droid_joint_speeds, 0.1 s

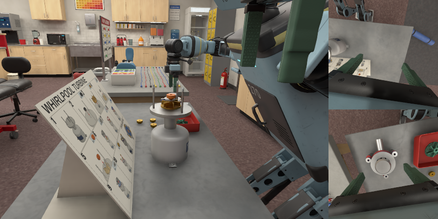R joints 132 84 -98 122 93 -92 26, 400 -414 128, -1 1 -100, -20 98 1, 110. L joints 60 121 1 122 131 -100 28, 295 417 348, 0 0 -100, 0 100 0, 110. Torso joints 346. Base. Camera 408 682 375, 3 -95 -32, -100 -4 1

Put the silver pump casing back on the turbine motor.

[-0.03, 0.01, -0.01, 0.01, -0.02, 0.03, 0.00, 0.00, 0.00, 0.00, 0.00, 0.00, 0.00, 0.00, 0.00, 0.00, 0.000, 0.000, 0.000, 0.00]
